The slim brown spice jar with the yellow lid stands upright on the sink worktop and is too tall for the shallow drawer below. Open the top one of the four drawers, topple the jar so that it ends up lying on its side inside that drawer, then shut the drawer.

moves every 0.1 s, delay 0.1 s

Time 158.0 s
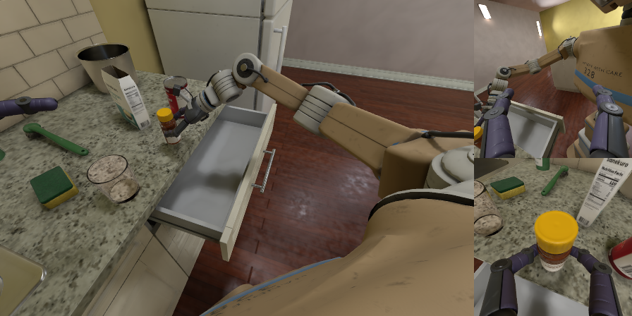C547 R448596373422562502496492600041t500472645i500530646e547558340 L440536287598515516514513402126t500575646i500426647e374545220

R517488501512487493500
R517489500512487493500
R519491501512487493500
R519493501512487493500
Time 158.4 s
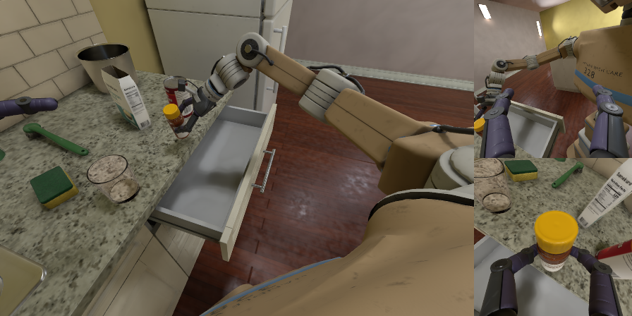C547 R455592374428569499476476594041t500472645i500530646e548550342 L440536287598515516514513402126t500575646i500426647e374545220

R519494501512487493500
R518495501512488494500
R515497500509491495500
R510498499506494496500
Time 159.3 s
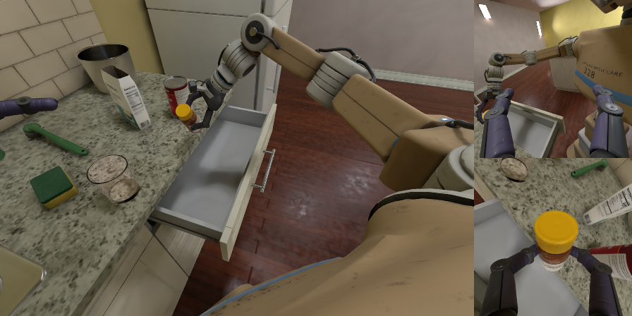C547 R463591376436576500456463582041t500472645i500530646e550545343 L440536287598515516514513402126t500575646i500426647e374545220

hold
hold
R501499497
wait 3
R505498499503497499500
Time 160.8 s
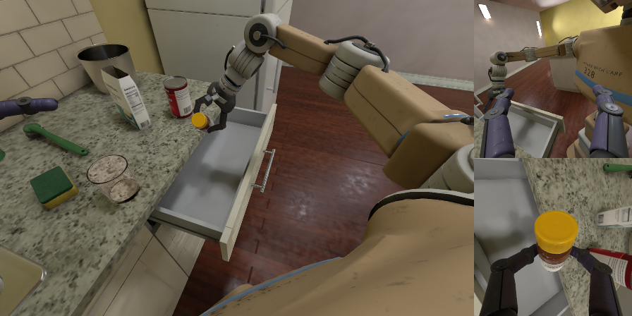C547 R474597378447585506428452551041t500472645i500530646e556540344 L440536287598515516514513402126t500575646i500426647e374545220

R509515499513487493500
R507516499513487493500
R507517499513487493500
R506517498513487493500
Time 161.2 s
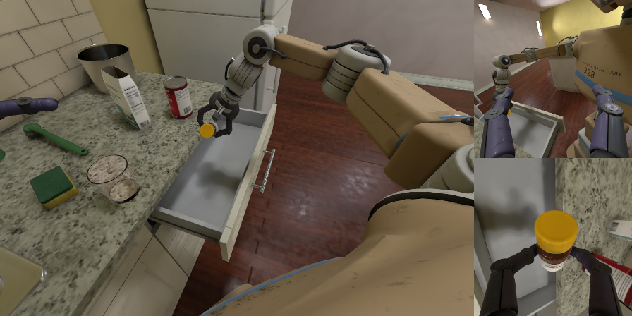C547 R478605378454588513416453526041t500472645i500530646e557542344 L440536287598515516514513402126t500575646i500426647e374545220

R504517498512488493500
R504518498512487493500
R503517499513487493500
R502517498513487493500
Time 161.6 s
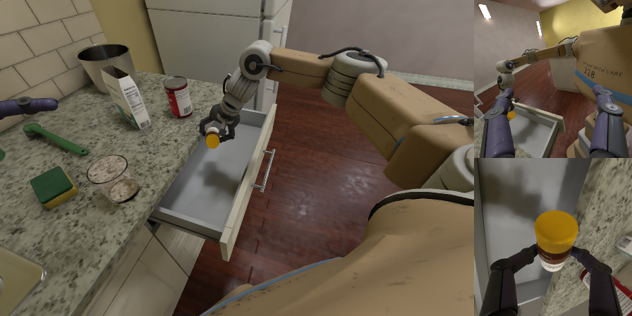C547 R479613378460589521409459502041t500472645i500530646e557544344 L440536287598515516514513402126t500575646i500426647e374545220

R501518498513487493500
R501519498513487493500
R501518498513487493500
R501517498513487494500
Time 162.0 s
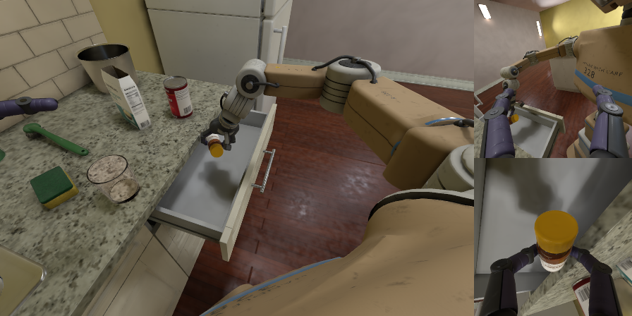C547 R479621379464588531407470477041t500472645i500530646e556547343 L440536287598515516514513402126t500575646i500426647e374545221

R501518497513487494500
R501518498512488493500
R500518498512487493500
R500518498513487494500
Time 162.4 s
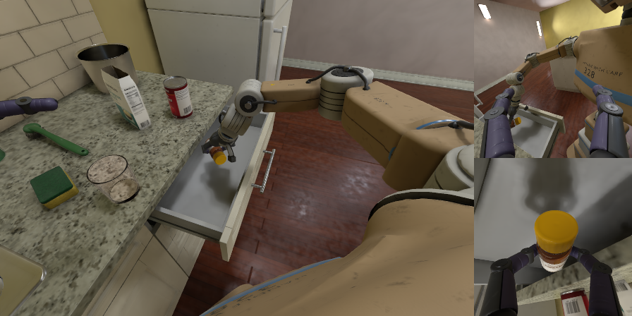C547 R479629379466585540411486456041t500472645i500530646e555551343 L440536287598515516514513402126t500575646i500426647e374545221

R501517497512488494500
R501521498510491495500
R501525499507493496500
R501527499
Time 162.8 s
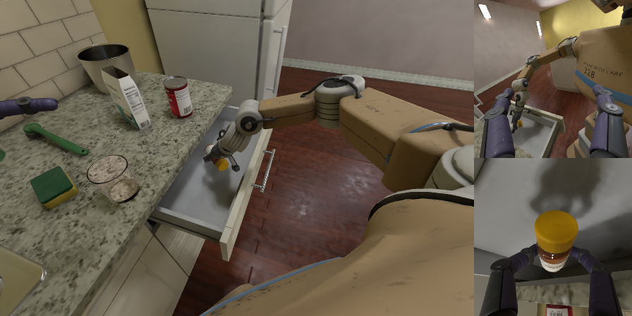C547 R479639379466582547418499442041t500472645i500530646e554556342 L440536287598515516514513402126t500575646i500426647e374545221

R501525499502499500500
R501523498
R501518498
R501512498
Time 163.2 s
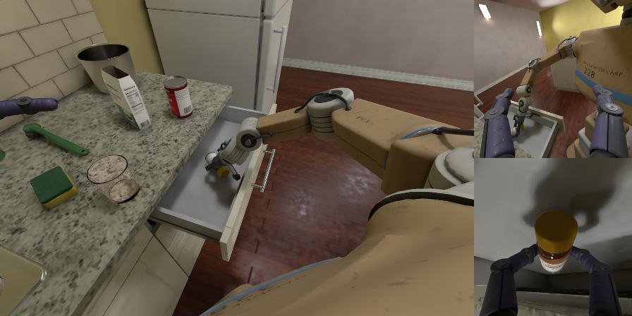C547 R479649378466581548419501442041t500472645i500530646e552562340 L440536287598515516514513402126t500575646i500426647e374545221

R501507499
R501503499
hold
hold
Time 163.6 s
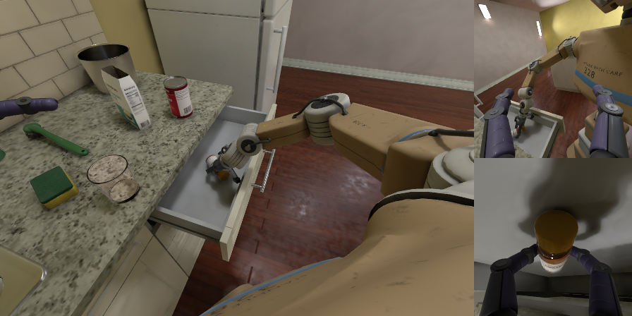C547 R479652379466581548419500442044t500471646i500531647e552564339 L440536287598515516514513402126t500575646i500426647e374545221

Rt500518494i500471490
Rt500506499i500490498
Rt500499500i500501500
Rt500497500i500503500
Rt500495500i500505500
Rt500493500i500506500
Ri500504500
Ri500502500
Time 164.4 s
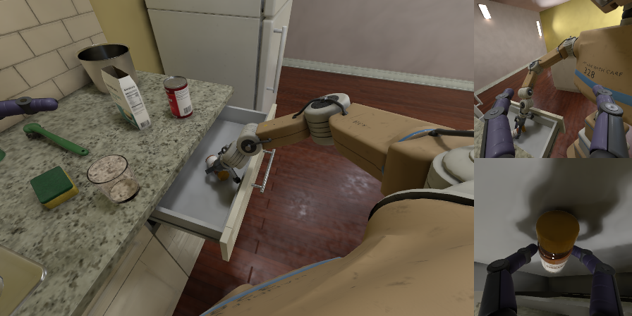C547 R479652379466581548419500442056t500464646i500537647e552564339 L440536287598515516514513402126t500575646i500426647e374545221

R500497498t500494500i500505500
R501492498t500494500i500505500
R501484499i500505500
R502473498
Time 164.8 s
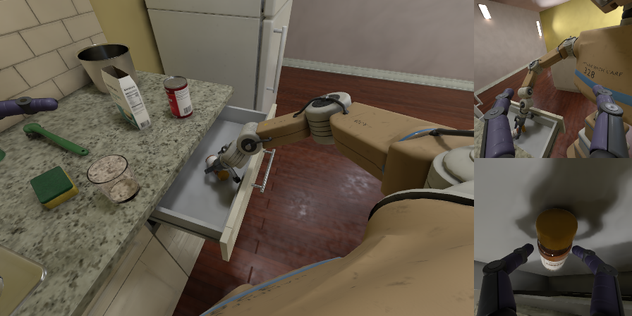C547 R479649378466581548419500442066t500458646i500541647e553562340 L440536287598515516514513402126t500575646i500426647e374545221

R502463497e507479507
R503454496500500502500e512475508
R506447496500500505500e519475506
R515447496500499506500e531475504
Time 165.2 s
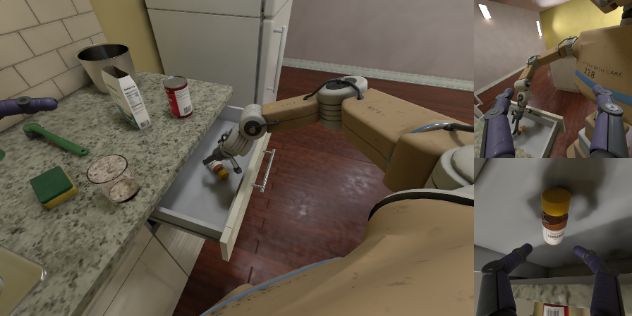C547 R481631377463579548419498442068t500458646i500542647e559553343 L440536287598515516514513402126t500575646i500426647e374545221

R526450496500499507500
R541466496500499508500
R552478497501500508500
R558490498502500507500
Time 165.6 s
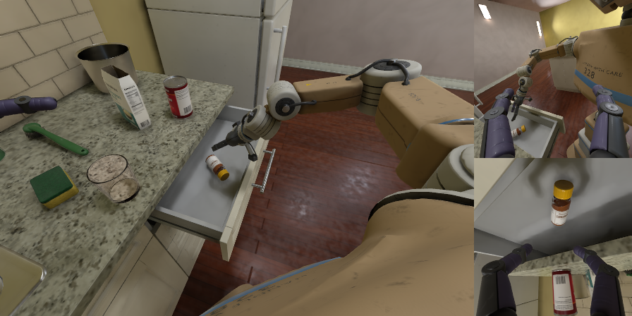C547 R496616376454575549420490441068t500458646i500542647e582546339 L440536287598515516514513402126t500575646i500426647e374545221

R558496499502501506500
R558499499502501506500
R557499500502501505500
R557503500503502505500
